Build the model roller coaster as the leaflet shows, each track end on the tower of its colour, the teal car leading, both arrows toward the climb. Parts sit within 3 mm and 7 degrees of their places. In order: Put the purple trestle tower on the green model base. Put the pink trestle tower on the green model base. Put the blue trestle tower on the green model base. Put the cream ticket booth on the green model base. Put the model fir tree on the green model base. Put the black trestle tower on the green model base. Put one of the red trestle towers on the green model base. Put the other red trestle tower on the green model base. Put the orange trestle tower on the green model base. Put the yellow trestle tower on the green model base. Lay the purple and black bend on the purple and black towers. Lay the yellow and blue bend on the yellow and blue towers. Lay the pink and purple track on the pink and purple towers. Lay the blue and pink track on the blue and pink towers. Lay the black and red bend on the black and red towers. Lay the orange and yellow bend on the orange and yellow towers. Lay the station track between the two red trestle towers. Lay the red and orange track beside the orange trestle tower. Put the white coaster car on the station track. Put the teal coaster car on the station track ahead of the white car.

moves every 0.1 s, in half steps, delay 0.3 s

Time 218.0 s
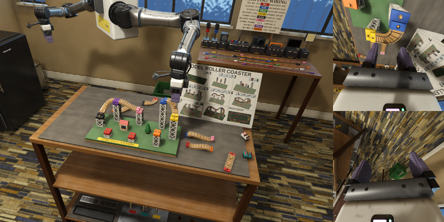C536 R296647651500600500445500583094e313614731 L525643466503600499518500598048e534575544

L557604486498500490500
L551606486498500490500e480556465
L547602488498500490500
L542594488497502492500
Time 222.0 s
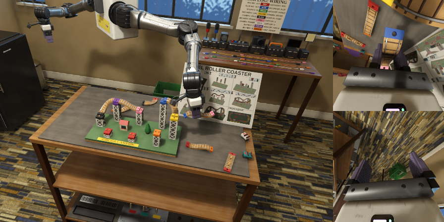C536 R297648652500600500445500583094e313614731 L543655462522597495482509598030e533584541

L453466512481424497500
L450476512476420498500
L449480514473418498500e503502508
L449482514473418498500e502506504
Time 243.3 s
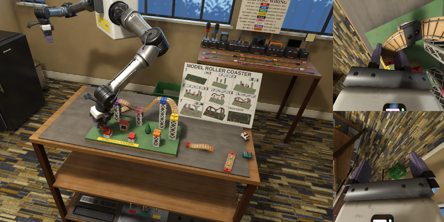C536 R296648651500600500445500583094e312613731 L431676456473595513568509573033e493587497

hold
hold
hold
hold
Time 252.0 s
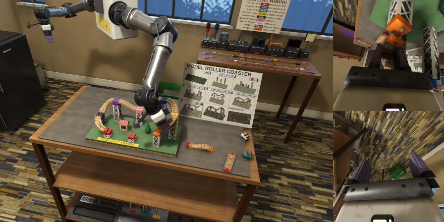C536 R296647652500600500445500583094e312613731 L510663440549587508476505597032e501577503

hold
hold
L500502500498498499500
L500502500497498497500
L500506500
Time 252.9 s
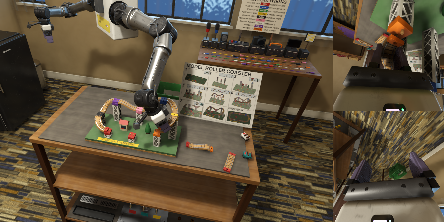C536 R296647651500600500445500583094e312613731 L510664440550586507475507597032e501577502

hold
hold
hold
hold
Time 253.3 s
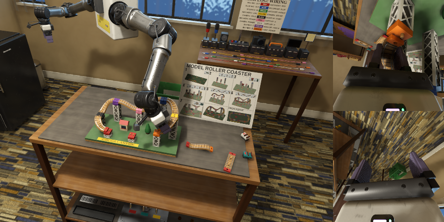C536 R296647651500600500445500583094e312613731 L510666440550586507475507597032e500578502

L500502500
L500504500
L500506500
L500504500500500500511
hold
L499504502
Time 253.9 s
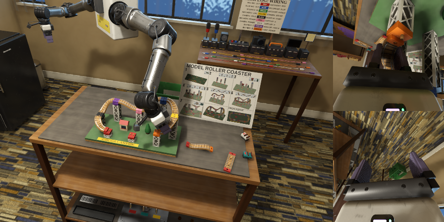C536 R296647651500600500445500583094e312613731 L510666440550586507475506597032e500579502

hold
hold
hold
hold
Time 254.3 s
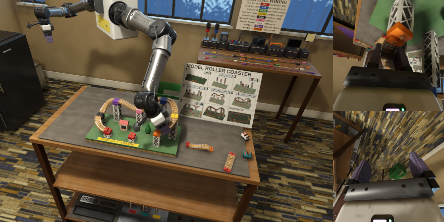C536 R296648651500600500445500583094e312613731 L510667440550586507475506597043e500579502

hold
L493490499
L487476497
L487456497
L489442498
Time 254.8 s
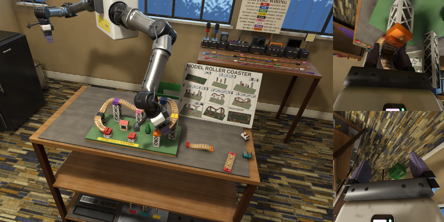C536 R296647652500600500445500583094e312613731 L509666440550586507475507597043e500579502

L493436499
L497438500
L500452500
L500468500
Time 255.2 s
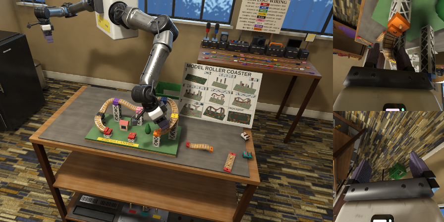C536 R296648651500600500445500583094e312613731 L507655440550586507475507597043e503573504

L500484500
hold
L500500500
hold
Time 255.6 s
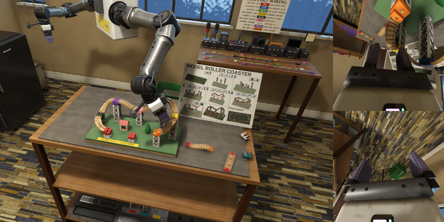C536 R296647651500600500445500583094e312613731 L507648440550586507475507597043e505570506

B499501500
B496504500
B489510500
B481518500
B473527500
B466534500
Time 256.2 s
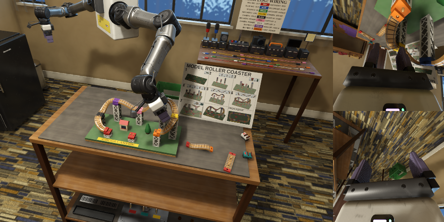C536 R298647651500600500445500583094e315613730 L508648439550587507475507597043e507570505

B460539499
B456543499
B453546500
B451548500
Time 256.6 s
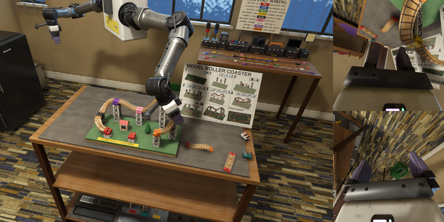C536 R317647648500600500445500583094e333613727 L527648436550586507475507597043e525570502

B450549500
B450549499
B452547499
B456543499
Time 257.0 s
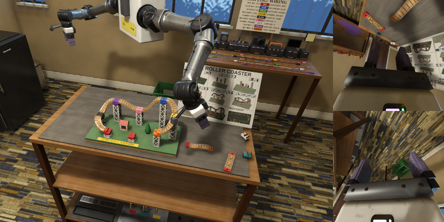C536 R345647642500600500445500583094e361613722 L555648430550586507475507597043e552570496

B460539500
B466533500
B473527500
B480520500
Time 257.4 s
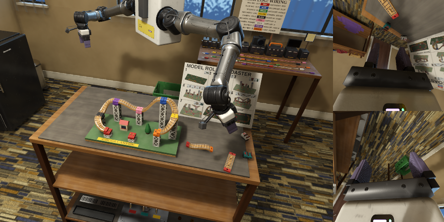C536 R371648638500600500445500583094e387613717 L580647425550586507475507597043e578570491

B488512500
hold
hold
hold
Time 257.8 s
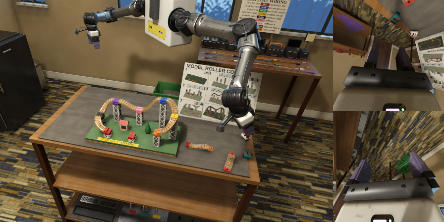C536 R383648635500600500445500583094e399613714 L593647422550586507475507597043e590570489

hold
hold
hold
hold
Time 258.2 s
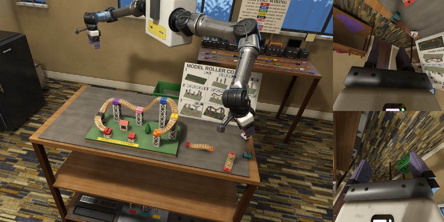C536 R383647635500600500445500583094e399613714 L592648423550586507475507597043e590570489

L497508500497496503500
L496518499495490506505
L491536498487478512500
L487554497482468518500
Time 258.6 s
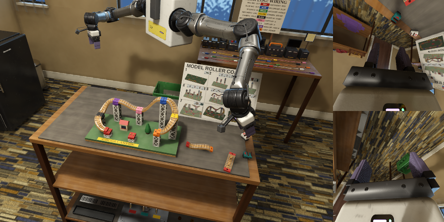C536 R383647635500600500445500583094e399613714 L592648423549587507474507596043e590570489

L484572497478458526500
L481582494477450530500
L478586495479446534500
L478586495481446534500
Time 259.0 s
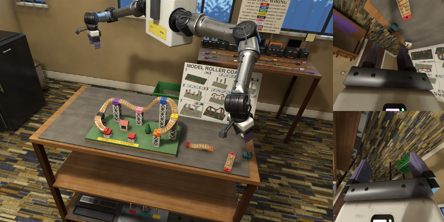C536 R383647635500600500445500583094e399613714 L590659422537593505453513587048e589573487

L480580496485448532500
L483574496489452528500
L487558497493464520500
L491546498495474515500
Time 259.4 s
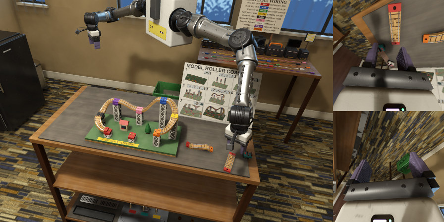C536 R383647635500600500445500583094e399613714 L586676421512599502421508561048e586581485

L496528499498486509500
L498516499
hold
hold
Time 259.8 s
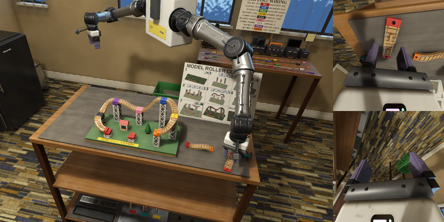C536 R383647635500600500445500583094e399613714 L584687420500600500410500543048e583587483

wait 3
L499506502
L497514503502500501500
L497524503
L500528500500500500489
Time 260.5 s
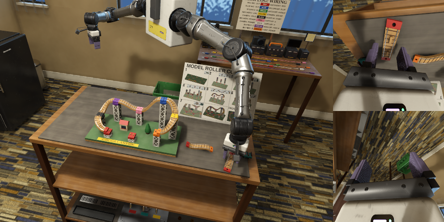C536 R383647635500600500445500583094e399613714 L584687420500600500410500544048e582588482

L500524500
L500520500
hold
hold
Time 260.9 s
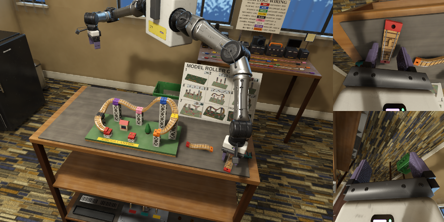C536 R383647635500600500445500583094e399613714 L583692420500600500410500544048e580592482

hold
L500500500500500500463
hold
hold
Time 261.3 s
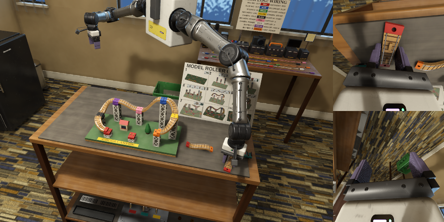C536 R383647635500600500445500583094e399613714 L583694421500600500410500544037e579593481

hold
hold
hold
hold
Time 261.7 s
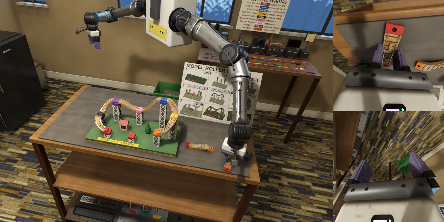C536 R383648635500600500445500583094e399613714 L583694421500600500410500543029e579593481

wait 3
L496492502500502500500
L489482504500504500500
L471464507500508500500
L451452511500514500500
L426442516502522501500
L409438520502528501500
L400436522500530500500
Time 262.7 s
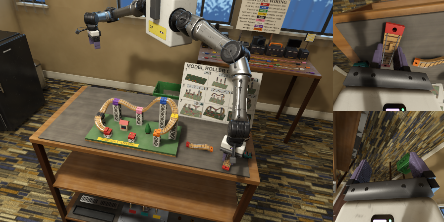C536 R383648635500600500445500583094e399613714 L579689422500600500412500547029e583587483

L397436522500530500500
L397436522502530501500
L397436522502530501500
L398438523500530500500
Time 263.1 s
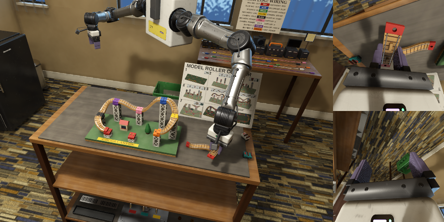C536 R383648635500600500445500583094e399613714 L561676426500600500423501564029e586579485

L395438524500530500500
L395440524502530501500
L395444524502530501500
L393454524502532501500
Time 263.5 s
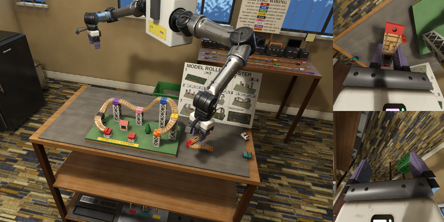C536 R383648635500600500445500583094e399613714 L539663430500600500438501579029e586578485

L389466526500532500500
L386484526500532500500
L384500525500534500500
L387520524500534500500e423550471
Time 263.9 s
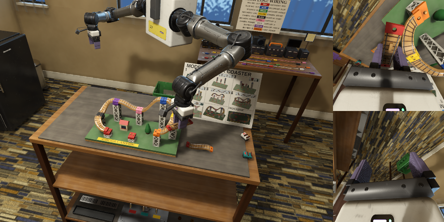C536 R383648635500600500445500583094e399613714 L518652435500600500457500590029e579583481

L389536526500532500500e417546474
L391548525499530502500
L393556524499530502500
L395560524500532500500
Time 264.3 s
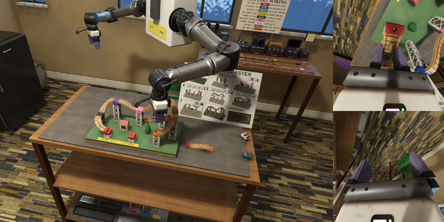C536 R383648635500600500445500583094e399613714 L491654441500600500483500599029e564594475

L398560523500530500500
L405558521499528502500
L418554519499524502500
L441546513500518500500
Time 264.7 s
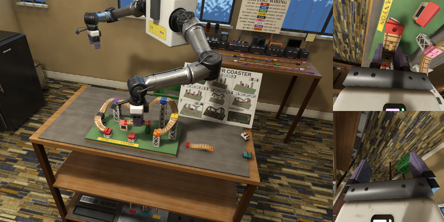C536 R383647635500600500445500583094e399613714 L472664445500600501502499600029e545605472

L464536508500510500500
L485522503
R501500498 L496512502
L500506500500500500500
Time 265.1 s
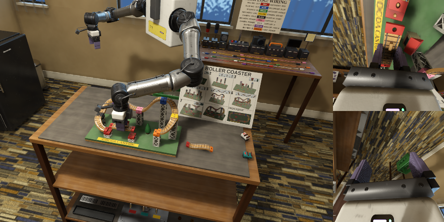C536 R383647635500600500445500583094e399613714 L456675448500600500518499598029e531612474

hold
hold
hold
hold
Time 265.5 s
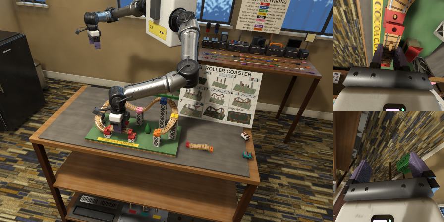C536 R383647635500600500445500583094e399614714 L455678449500600500519500598029e531612474

L501500498
L503504497
L501506498
L500508500
L500510500
L500510500
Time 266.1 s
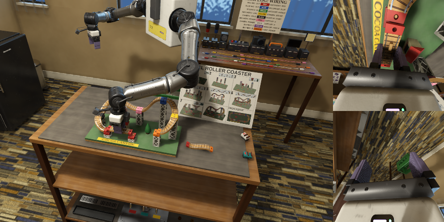C536 R383647635500600500445500583094e399614714 L455678448500600500518500598029e531613474

L500506500
hold
hold
hold
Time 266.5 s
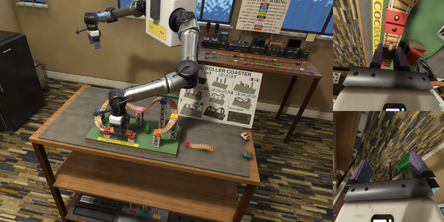C536 R383647635500600500445500583094e399614714 L455680448500600500518500598029e530613474

hold
L500502500
L500504500
L500506500
L500504500500500500511
L500502500
hold
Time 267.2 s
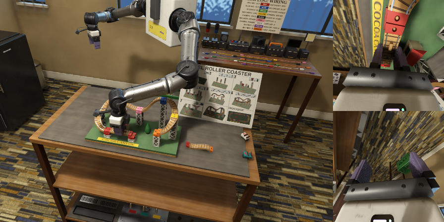C536 R383647635500600500445500583094e399614714 L455681448500600500518500598029e530614474

hold
hold
hold
hold
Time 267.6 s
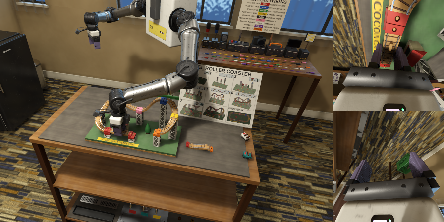C536 R383647635500600500445500583094e399614714 L455681448500600500518500598040e530614474

hold
L500490500
L503478500500500500508
L517458499
L538446496500500503500
L566438493
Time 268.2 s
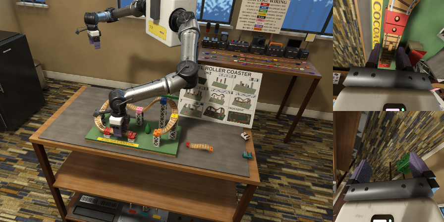C536 R383647635500600500445500583094e399614714 L455680449500600500518500598040e531613474

L589440492502500504500
L604446492502500504500
L613448491502500507500
L616448491
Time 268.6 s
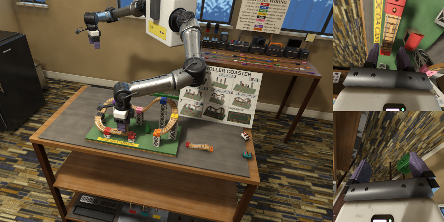C536 R383647635500600500445500583094e399614714 L465668448499600500518500598048e545606473

L614450490503500505500
L613454491503500505500
L616458491502500507500
L618470491500500506500
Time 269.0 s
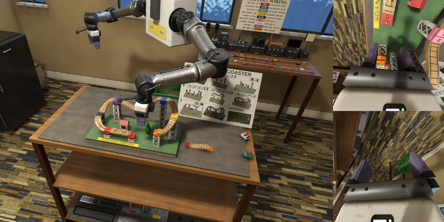C536 R383647635500600500445500583094e399614714 L488657446495600501518500598048e568593476

L620484489500498506500
L614504490502498504500e563446543
L607526492502500504500e545458536
L596554493502500504500e529474525
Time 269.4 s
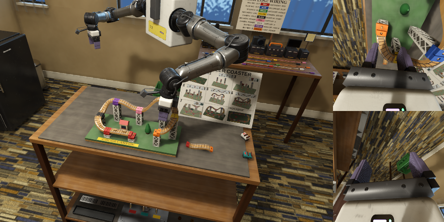C536 R383647635500600500445500583094e399614714 L512650444490599501518500598048e585578484

L589576495502500504500e515490513
L580588492502500504500
L578596495500500503500
L572592496500500503500
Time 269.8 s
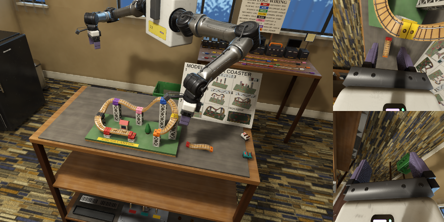C536 R383647635500600500445500583094e399613714 L534657443487599503518500598048e592572490

L565584495500500503500
L549566495
L534550497499500502500
L517530499
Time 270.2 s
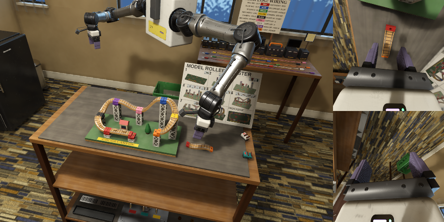C536 R383647635500600500445500583094e399613714 L549676442484599503518499598048e591576488

L506516500
hold
hold
L500500500
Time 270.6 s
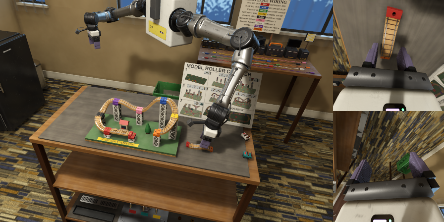C536 R383647635500600500445500583094e399613714 L555686441483598503518500598048e589579487

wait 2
L500506500
L500514497500502497500
L500524497
L500528500500502500489
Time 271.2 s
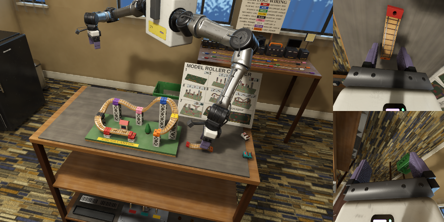C536 R383647635500600500445500583094e399613714 L555686441483598503518500598048e589579487

L502526501500500500500
L502520501
hold
hold
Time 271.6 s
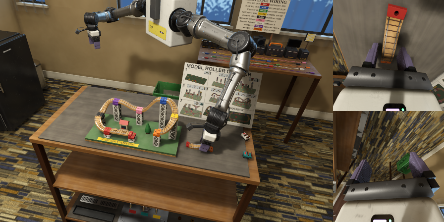C536 R383647635500600500445500583094e399613714 L555692441484599503519500598048e586582485

L500500500
L500500500500500500463
hold
hold
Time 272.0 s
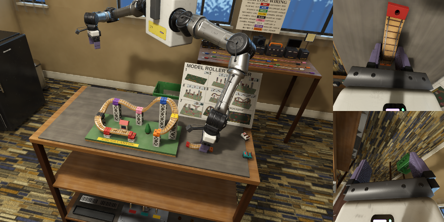C536 R383647635500600500445500583094e399613714 L555693441484599503519500598037e586583485

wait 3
L498490499
L496476499
L490450499498500499500
L486426501500500497500
